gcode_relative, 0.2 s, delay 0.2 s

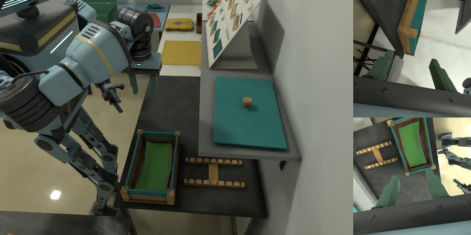R 460 -194 451, 0 -1 -100, -100 -1 0, 50. L 210 107 96, 67 -72 -18, 11 -14 98, 69. Base. Camera 654 -771 910, -12 71 -70, 99 14 -3

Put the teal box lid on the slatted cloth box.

M100 (base) 49.1 5.5 0.0
